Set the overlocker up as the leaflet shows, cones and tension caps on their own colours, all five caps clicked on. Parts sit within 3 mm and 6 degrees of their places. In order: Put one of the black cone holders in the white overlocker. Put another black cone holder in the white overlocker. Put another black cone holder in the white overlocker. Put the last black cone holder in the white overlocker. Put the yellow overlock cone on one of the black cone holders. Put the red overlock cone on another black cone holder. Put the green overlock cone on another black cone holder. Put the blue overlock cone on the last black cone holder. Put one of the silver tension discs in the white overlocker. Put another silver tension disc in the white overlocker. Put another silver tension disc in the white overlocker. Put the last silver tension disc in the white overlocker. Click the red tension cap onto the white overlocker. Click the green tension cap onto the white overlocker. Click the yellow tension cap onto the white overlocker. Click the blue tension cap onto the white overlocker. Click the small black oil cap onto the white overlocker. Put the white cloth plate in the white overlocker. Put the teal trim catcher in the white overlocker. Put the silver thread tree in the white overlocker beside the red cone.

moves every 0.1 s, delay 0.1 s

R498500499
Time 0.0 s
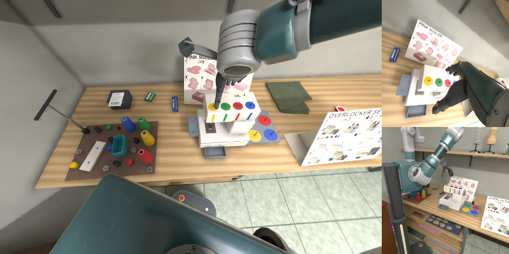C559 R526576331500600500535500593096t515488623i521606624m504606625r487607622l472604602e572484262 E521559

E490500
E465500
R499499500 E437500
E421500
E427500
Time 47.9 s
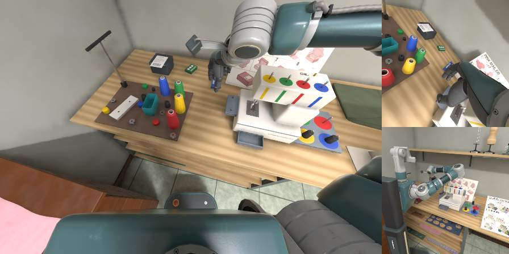C559 R519576344500600499490501599046t515516624i524577625m507577625r490540566l478539559e597514288 E500559

R452522521500496500500e458504535
R453522520501494500500e460509531
R452523519501491501500e461513528
R452524518501489501500
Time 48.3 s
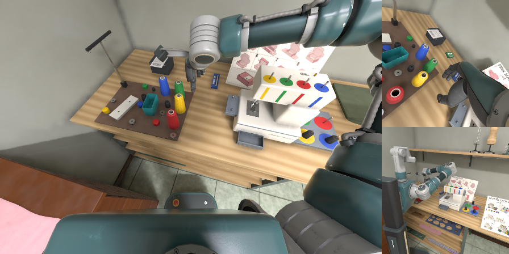C559 R501584352501600499486501599046t515516624i524577625m507577625r490540566l478539559e579515303 E500559

R453524517500487500500
R456526516501487500500
R460528514501488500500e468522517
R470530511501490501500e475521513
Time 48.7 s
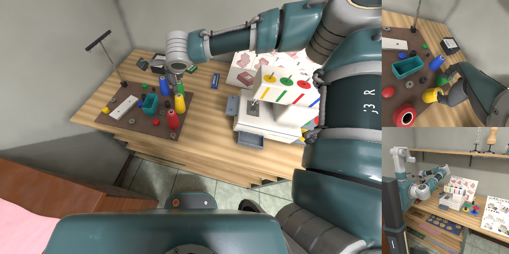C559 R479596360501600499468501595046t515516624i524577625m507577625r490540566l478539559e563523313 E500559

R480531507501493501500
R490529504501496500500
R496526501
R498520500
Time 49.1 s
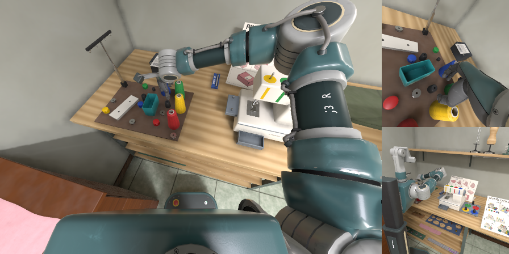C559 R470609364501600500458501591046t515516624i524577625m507577625r490540566l478539559e555531317 E500559

R499515499
R500507499
R500502499
R500499499500500500500
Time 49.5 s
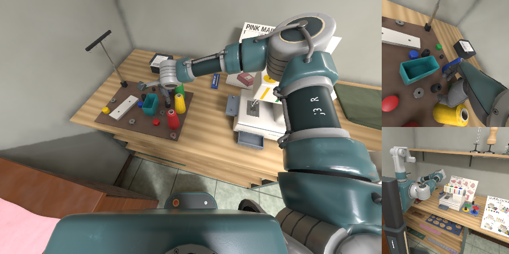C559 R470616364501600500458500591046t515516624i524577625m507577625r490540566l478539559e554536318 E500559

hold
R499501500t500503500i500497500m500498500
R498508501t500505500i500495500m500496500
R497516502i500495500m500496500e495509502
R498522501t500504500i500495500m500496500e493513503
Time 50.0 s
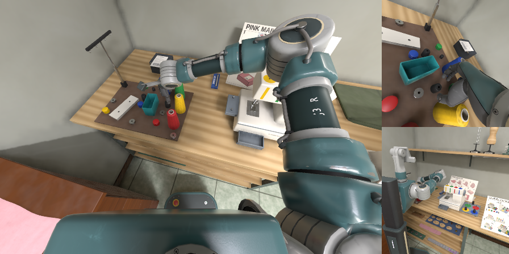C559 R470617364501600500458500591042t515518624i524574625m507575625r490540566l478539559e554537319 E500559

R499522499t500504500i500495500m500496500e495516503
R499518498500500501500t500504500i500495500m500496500e499515502
R499512499t500504500i500495500m500496500e502514501
R500506499t500504500i500495500m500496500e501511501
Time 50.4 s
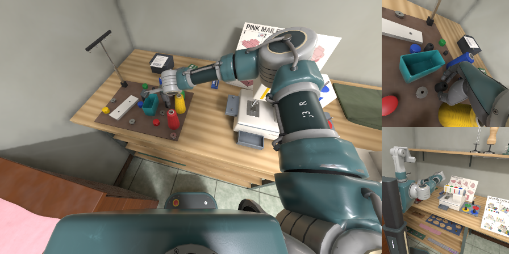C559 R469625364501600500458501591033t515523624i524569625m507571625r490540566l478539559e552542320 E500559

Rt500504500i500495500m500496500
R499499499t500504500i500495500m500496500
Rt501500500i500499500m500496500
Rt500499500m500496501
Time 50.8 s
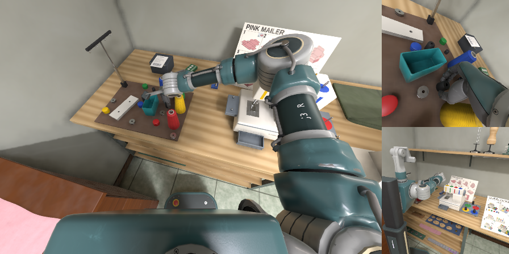C559 R469627364500600500457500591023t515527625i524563626m507565625r490540566l478539559e553544320 E500559

Rt500502499i499498499m499500500
Rt500508498i499495499m500499499
R499500499t501512497i499494498m500498498r500500497l501500497
Rt501511498i499494499m500496499
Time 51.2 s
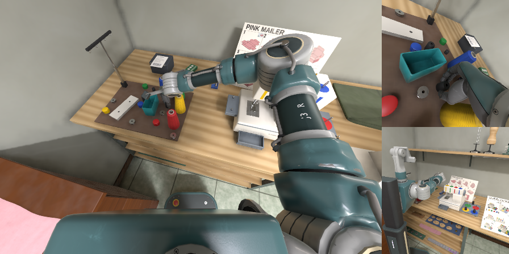C559 R469627364500600500457500591022t515526624i524562625m506564625r490540566l478539559e553544320 E500559

Rr500500497
Rm500496498r500500497l501500498
Ri499494498l500500498
Rr500500497l500500498
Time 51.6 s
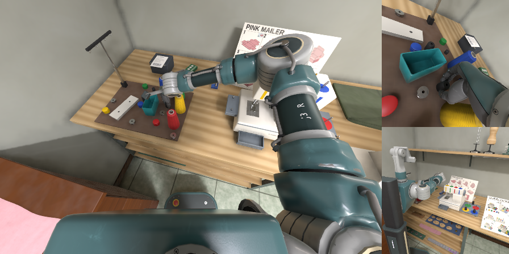C559 R469627365500600500457500591020t515528624i524562626m506564625r490540562l479539556e553544320 E500559

Rt501511498r500500497l500500498
Rt501511497l500501498
R499501498r500501498l500501498
Ri499494498r500501498l500501498
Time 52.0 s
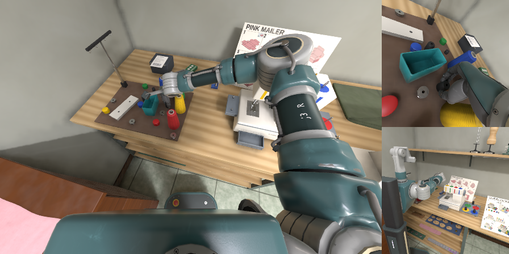C559 R469627364500600500457500590020t514528624i524562626m507564625r490540559l479540554e553544320 E500559

Rt501511497m499495499
Ri499493498r499501499l500501499
Rt502512497
R500494499t502513497m500495498r500501499
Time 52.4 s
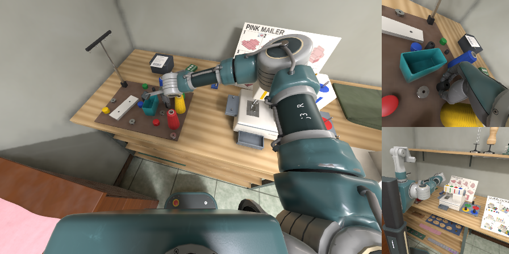C559 R469628364500600500457500590020t514528624i524561625m506563625r490541557l478541551e553545320 E500559

R500483499r500502499
R501468501
R504455504500499499500e508473495
R511449508500498499500e512470493
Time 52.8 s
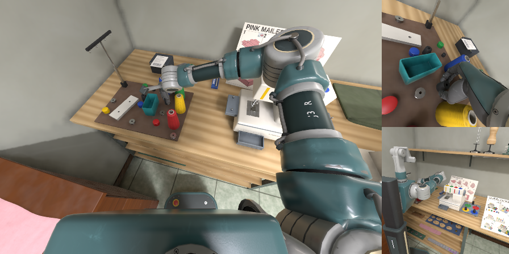C559 R470621364500600500457500590020t515528624i524562626m506564625r490543556l478542551e554541319 E500559

R518450511500498500500e520472490
R529456512500498500500e526479489
R538462512500498500500e533485487
R545470511500498500500e537490485
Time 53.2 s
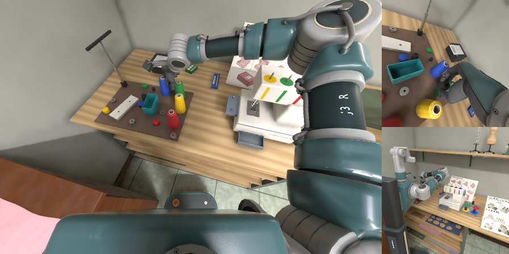C559 R477601369500600500455500589020t515528624i524562626m506564625r490543556l478542551e562529315 E500559

R550476511e539495483
R552481510500499500500e538499482
R552483509e536500481
R553485508
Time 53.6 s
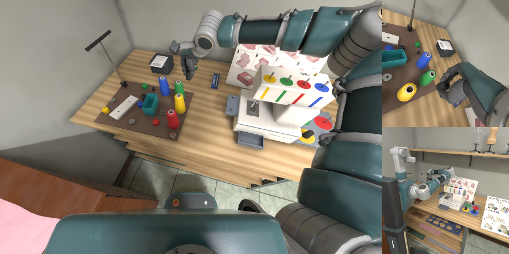C559 R500589375499600500453500588020t515528624i524562626m506564625r490543556l478542551e578526308 E500559

R554486508500500499500
R554488508
R554489507e527505480
R554490507
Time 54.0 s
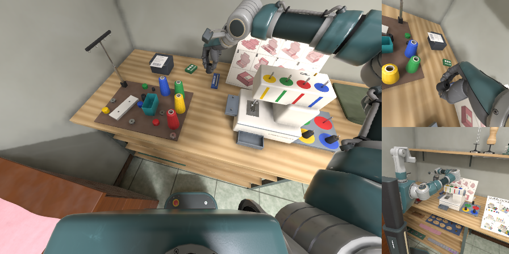C559 R523584378500600500453500588020t515528624i524562626m506564625r490543556l478542551e592528300 E500559

R554490506500501500500
R555492505
R556492504500502499500e518507483
R555493503500502499500e516506483
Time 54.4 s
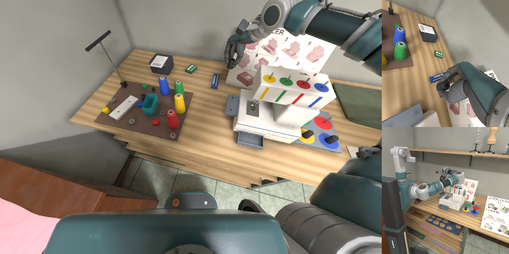C559 R546580381500600500454500589020t515528624i524562626m506564625r490543556l478542551e602531292 E500559

R555495501500502499500e515507483
R555499499500502500500e515509482
R556501496500502500500e514510484
R556504493e513509484
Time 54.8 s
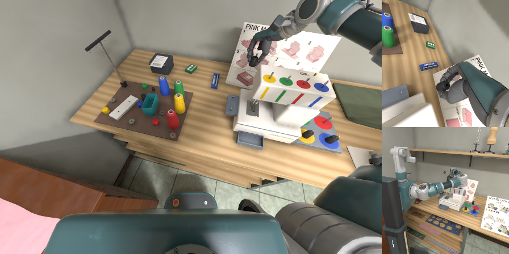C559 R570579382500600500457500590020t515528624i524562626m506564625r490543556l478542551e609534284 E500559

R555506492500501499500
R554508490
R553509488500501500500
R553510486500502500500
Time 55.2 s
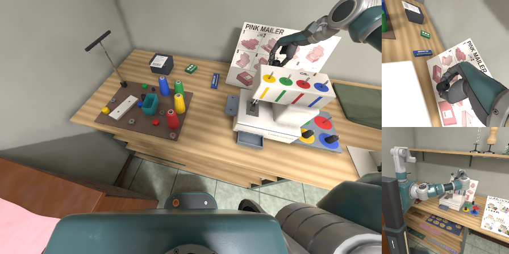C559 R591582379500600499458501591020t515528624i524562626m506564625r490543556l478542551e614538278 E500559

R553512484
R551513482e507508487
R549515480500501500500e506506487
R546516476
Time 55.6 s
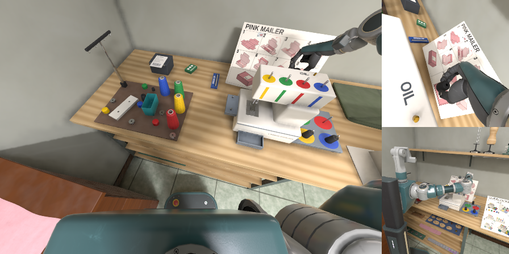C559 R616588372500600499459501591020t515528624i524562626m506564625r490543556l478542551e618542271 E500559

R543519470500502499500
R536521465500502499500
R526522461500502500500
R515522461500502500500
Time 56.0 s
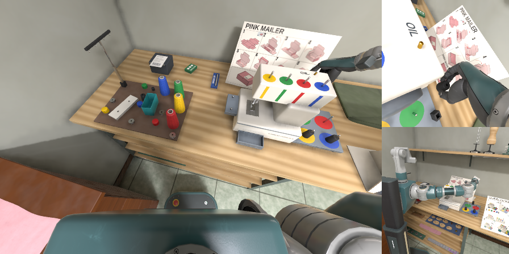C559 R633596360500600500462501592020t515528624i524562626m506564625r490543556l478542551e621545262 E500559

R507520463500503500500
R502518468t501512497i499492498
R499517474500502500500
R498515482
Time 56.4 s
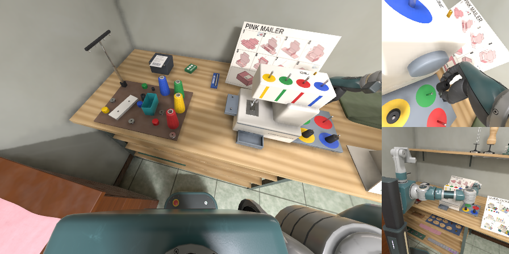C559 R636604346500600500465500594020t515528624i524561626m506564625r490543556l478542551e625550247 E500559

R498513490
R498509495
hold
hold
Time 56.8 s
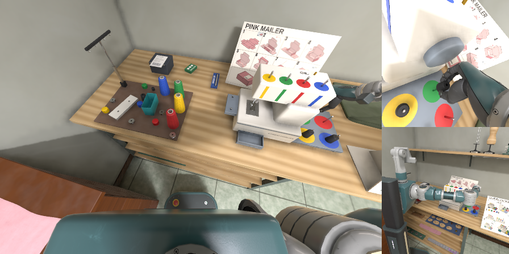C559 R636609342500600500465500594019t514528624i524561626m506564625r490543556l478542551e625551242 E500559

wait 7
R498498500
hold
hold
hold
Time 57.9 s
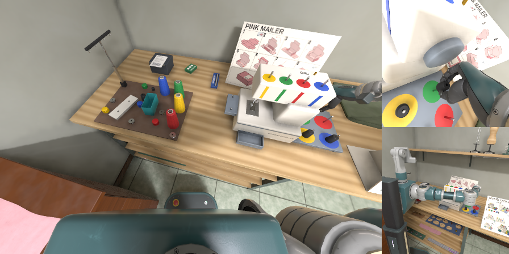C559 R636609343500600500465500594019t514528624i524561626m506564625r490543556l478542551e625551243 E500559

R500500499
R501501500
R500503500
R499505499
R498507498
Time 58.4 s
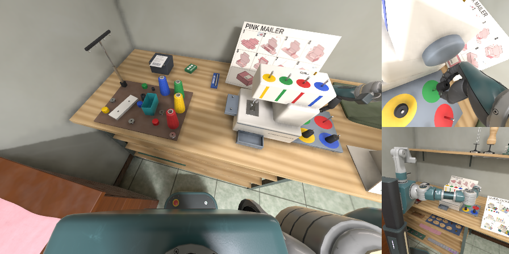C559 R637610343500600500466500594019t514528624i524561626m506564625r490543556l478542551e625551243 E500559

R499508498
R499505499
hold
hold
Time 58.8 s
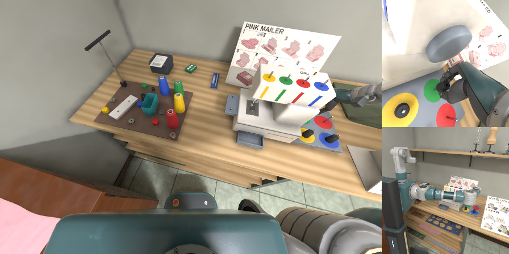C559 R637613343500600499466501594020t514528624i524561626m506563625r490543556l478542551e625551244 E500559

R498505499
R498512499i498492497
R498517500
R499517500
